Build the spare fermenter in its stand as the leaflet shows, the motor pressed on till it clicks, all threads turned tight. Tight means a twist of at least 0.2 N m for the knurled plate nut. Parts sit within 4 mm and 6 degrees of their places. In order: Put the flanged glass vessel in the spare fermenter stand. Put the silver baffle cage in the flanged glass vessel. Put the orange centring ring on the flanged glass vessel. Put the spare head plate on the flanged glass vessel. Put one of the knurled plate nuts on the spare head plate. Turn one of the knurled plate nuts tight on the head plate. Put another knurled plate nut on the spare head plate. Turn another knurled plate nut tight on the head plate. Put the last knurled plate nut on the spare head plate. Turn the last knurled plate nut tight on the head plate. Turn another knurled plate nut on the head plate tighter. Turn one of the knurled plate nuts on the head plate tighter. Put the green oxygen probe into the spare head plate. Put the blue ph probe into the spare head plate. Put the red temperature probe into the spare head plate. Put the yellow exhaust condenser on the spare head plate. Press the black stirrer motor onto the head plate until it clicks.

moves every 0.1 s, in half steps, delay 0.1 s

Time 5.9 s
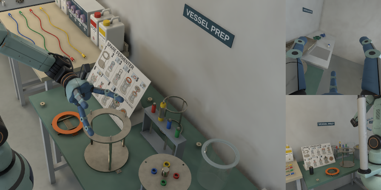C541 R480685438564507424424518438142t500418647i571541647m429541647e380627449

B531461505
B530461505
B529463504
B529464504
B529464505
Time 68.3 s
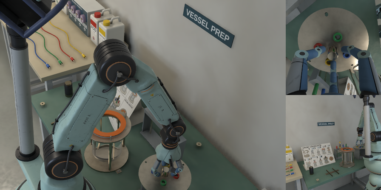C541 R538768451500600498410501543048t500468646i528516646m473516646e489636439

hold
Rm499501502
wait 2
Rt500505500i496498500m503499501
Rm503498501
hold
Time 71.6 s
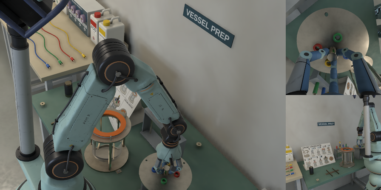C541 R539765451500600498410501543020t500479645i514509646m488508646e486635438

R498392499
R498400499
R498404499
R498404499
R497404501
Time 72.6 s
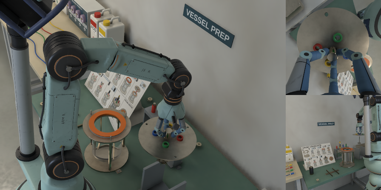C541 R533717456500600497410501543020t500479645i514509646m488508646e456627429

R419476575
R419480575501500503500
R417480575
R416480577
R416480577
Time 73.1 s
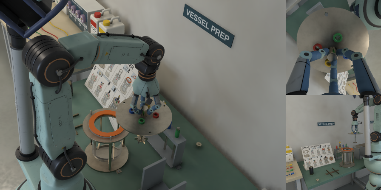C541 R512711475500600497410502543020t500479645i514509646m488508646e448627422

R416478577503500503500
R419480575
R417486575
R422502570
R435522560
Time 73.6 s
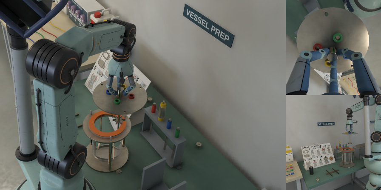C541 R489708496500600497410501543020t500479645i514509646m488508646e453627421

R458546541
R481562519
R494570504
R499572502
R500570500
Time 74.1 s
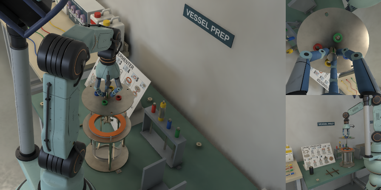C541 R479723505500600498410501543020t500479645i514510646m488508646e457627429

R500568500
R500568500
R500566500
R501554498
R501540498
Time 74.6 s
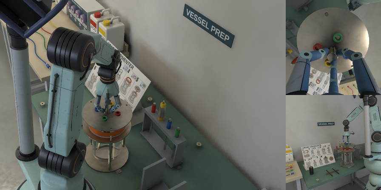C541 R479745505500600498409501543020t500479645i514509646m488508646e460628440

R501516498
R501498498
hold
hold
hold
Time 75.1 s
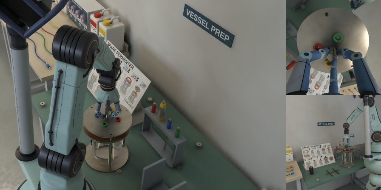C541 R479751505500600498410501543020t500479645i514509646m488508646e462629445

hold
hold
R496496501498498499500
R493502502497498497500
R496506501497500497500
R498506499
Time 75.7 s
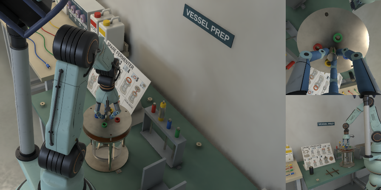C541 R479753505501600497409502542020t500479645i514509646m488508646e462630446

R501506498
R501506498
hold
R498492499
hold
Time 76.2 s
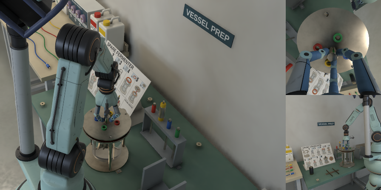C541 R479756505501600496409503542020t500479645i514509646m488508646e463631449

hold
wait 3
R500494500
R500498500
hold
hold
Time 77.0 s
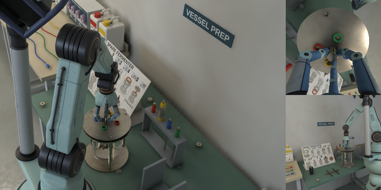C541 R478757505501600496409503542020t500479645i514509646m488508646e463631450

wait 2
R501500498t500533478i461476462m538477462
Rt500512495i484490491m516491491
Rt500499500i501500500m499500500
Rt500497500i502501500m498501500
Rt500495500i504502500m496502500
Rt500490500i511505499m487507499
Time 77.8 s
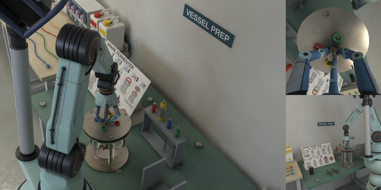C541 R479757505501600496409503542025t500476646i516511647m486510647e463631450

Rt500490501i511505500m486507500
Rt500497501i508503500m491504500
Rt500502501i503501501
Rt500504499i493496498m505496498
Rt500512496i483490493m515490494
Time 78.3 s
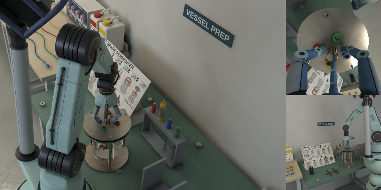C541 R478757505501600496409503542045t500469646i526515646m476515646e463631450

Rt500500501i501500500m498500501
Rt500497501
R500496500t500496502i505503503m495503503
R499476502t500504499i495498499m505498499
R497452503500498500500t500512496i485492494m515492494
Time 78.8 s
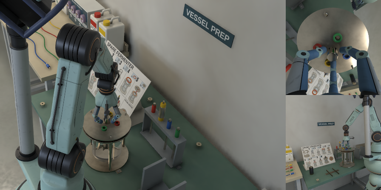C541 R479757505501600496409503542040t500471646i524513646m477513646e463631450

R486432510504496499500t500519492i477487488m522487488
R471428522509492499500t500497501i505503502m494503502
R449460542513488498500t500491504
R430502560520484498500
R424530567524482498500
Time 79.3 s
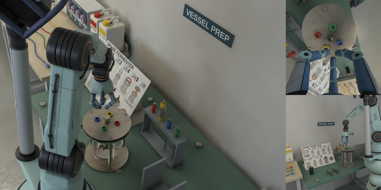C541 R472743510503600503407501537024t500477645i516509644m484509644e459628440

R422540566528480499500
R423542562529478502500
R426542561527476501500
R427544563523476502500
R426546565516476501500
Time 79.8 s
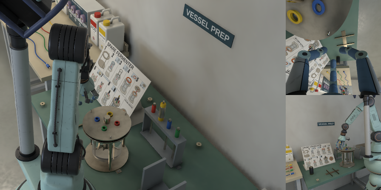C541 R451753528501596527402496517038t500473647i523513646m477513646e456630451

R424546565513474500500
R424546565509474499500
R426544565507474498500
R426544565505474498500
R426546565503474497500
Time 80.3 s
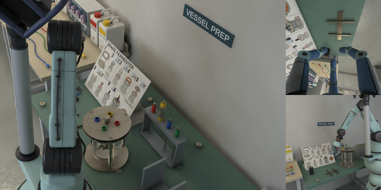C541 R431764546494593535400496493038t500473647i523513646m477513646e449639471

R426546565501474496500
R428544566496476494500
R428544566488476492500
R426546567480476491500
R426546567476478490500
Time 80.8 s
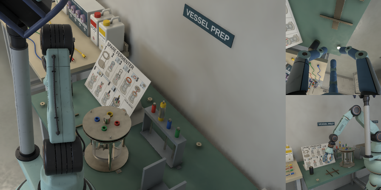C541 R411776564491595530405501470038t500473647i523513646m477513646e437654490

R428550566475480491500
R432556561475482491500
R441568554475482491500
R453574543481486493500
R474564525489492496500
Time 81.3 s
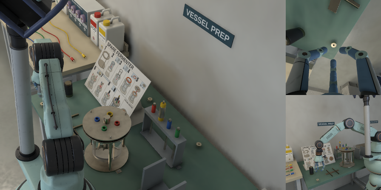C541 R392792580497600503412499452038t500473647i523513646m477513646e423687508

R492548510496496499500
R499524502500498500500
hold
R499500502
hold
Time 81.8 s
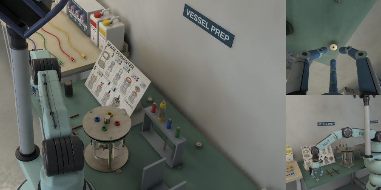C541 R389803583500600498414498448038t500473647i523513646m477513646e419703512

hold
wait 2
R503514499
R503528499
R503538499
R503540499
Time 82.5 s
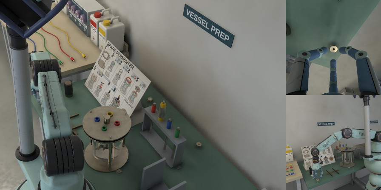C541 R389806583499600498414498448038t500473647i523513646m477513646e419705512

R502536501
R502528501
R500516500
hold
hold
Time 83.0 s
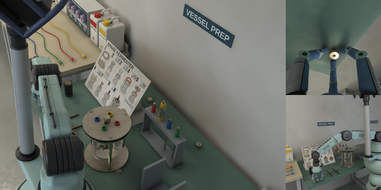C541 R389813583500600498414499448037t500473646i523513646m477513646e419711513

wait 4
Rt500504500i497498500m504498500
hold
Rt500505500i497498500
Rt500504500i496498500m504498500
Rt500504500m504498500
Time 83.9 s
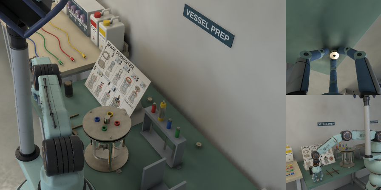C541 R389814583500600498414499448030t500477646i520512646m480511646e419711513

Rt500504500i496498500m504498500
Rt500504500i496498500m504498500
Rt500504500i499499500m502499500
Rt500500501m501500500
Rt500504498i494496497m507496497
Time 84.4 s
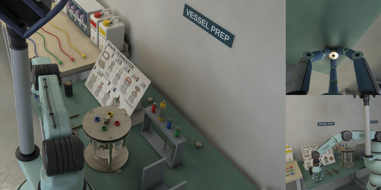C541 R389813583500600498414499448023t500482647i517510647m483510647e419711513

Rt500508495i487493493m513493493
Rt500512494i483490491m517490490
hold
Ri485492492m515492492
hold
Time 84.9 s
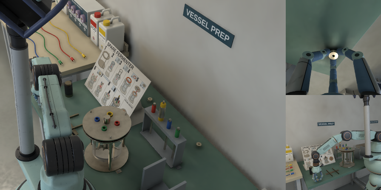C541 R389814583500600498414499448019t500483645i516509646m485508646e419711513

hold
R501478498
R503450497502498501500
R512424489509496503500
R524408479519492507500
R541410461527490507500
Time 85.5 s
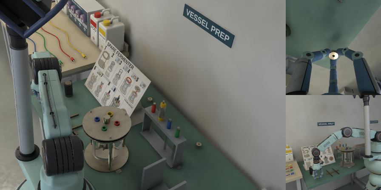C541 R390804582498600501415499447019t500483645i515509646m485508646e421699512

R556422448532488507500
R567432436532486505500
R568440433531484502500
R568444433524484498500
R568444433517484495500
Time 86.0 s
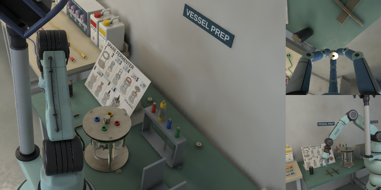C541 R405783569490595530422511438019t500483645i515509646m485508646e434660495

R567444435507484492500
R569444437502484488500
R569444437501484485500
R569444437498484487500
R570444438493484485500
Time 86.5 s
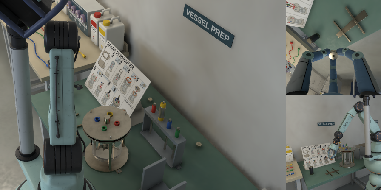C541 R424767551491592538434523428019t500483645i515509646m485508646e446641476

R570442438488482485500
R570442440479484486500
R570442440470484488500
R570444440465484490500
R570450440465486492500
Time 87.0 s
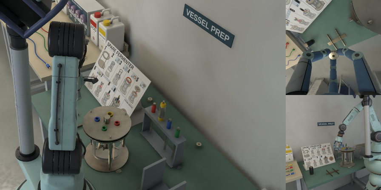C541 R444751534497597524449520416019t500483645i515509646m485508646e454632455

R570472440468486495500
R564498444473488497500
R539524467482494498500i486491492m516493492
R515538488490496499500
R503528499
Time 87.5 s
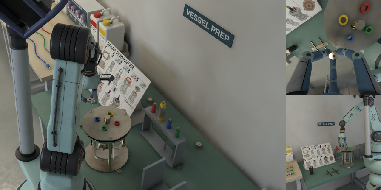C541 R460746519500600500460500409019t500483645i516509646m485508646e458630450

R500510500
hold
hold
hold
hold
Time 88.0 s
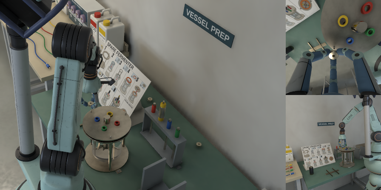C541 R461750518500600498461499408019t500483645i516509646m485509646e459631453

hold
R500512500499496502500
R500524500499490502500
R500528500500488500500
R501528498501490498500
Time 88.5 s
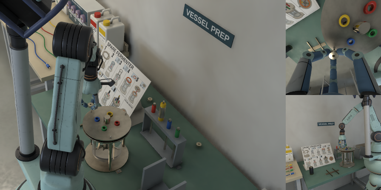C541 R461752519499600498464498407019t500483645i516509646m485509646e459632455

R501526498500494500500
R501520498
R501514498
R500508500
Ri485493493m514491492
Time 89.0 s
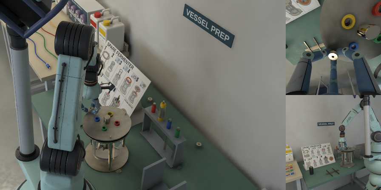C541 R461758518499600498469498405019t500483646i516508645m486509646e459633459

hold
hold
hold
Ri484492491
hold
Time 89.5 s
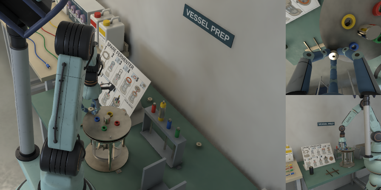C541 R461758518499600498469498405019t500483645i517509646m486509646e459633459

hold
Rt500510495i485492492m513491492
R499500502500508500500
R499500502500548500500t500509496i486493493m512492493
R499500502500592500500
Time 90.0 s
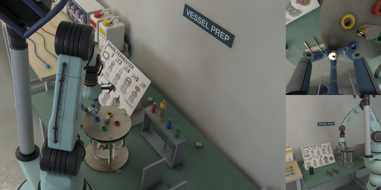C541 R461758518499600498466498406019t500483645i516509646m486509646e459633459

R499500502500610500500t500508496
R497500501498616499500m512492494
R497500501498618499500
R499500502500616500500
R500500500500616500500i485495493m510494494
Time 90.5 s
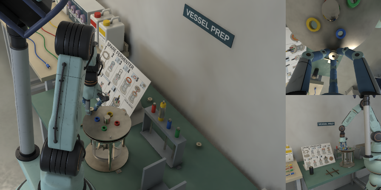C541 R461758518500600498403499476020t500482646i517508646m486508646e459633459

R498500499500618500500
R497500501500616500500
R499500502500616500500
R499500502500616500500i488494494m512495494
R497500501500616500500
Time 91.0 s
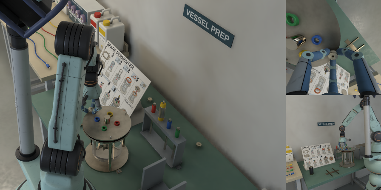C541 R461758518500600498434501575020t500482646i515509646m484507646e459633459

R497500501499616502500
R499500502499616502500
R499502502500616500500
R497500503500616500500
R497500503500616500500
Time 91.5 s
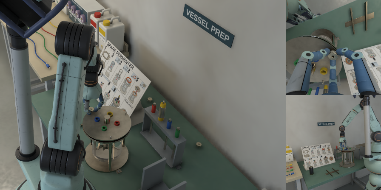C541 R461758518500600498536502593020t500482646i515509646m484508646e459633459

R499500502500616500500
R499500502500616500500
R499500504500616500500
R499500504500616500500
R499500502500616500500
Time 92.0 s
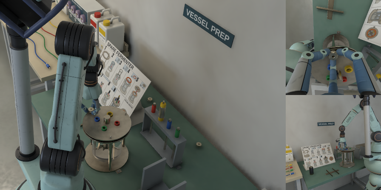C541 R461759518500600497600501510020t500483645i514509646m484509646e459634459

R499500502500618500500i490492494m514494494
R497500501500616500500
R499500502501616498500
R499500502501608498500t500508497i487492493m513492494
R499500502500568500500
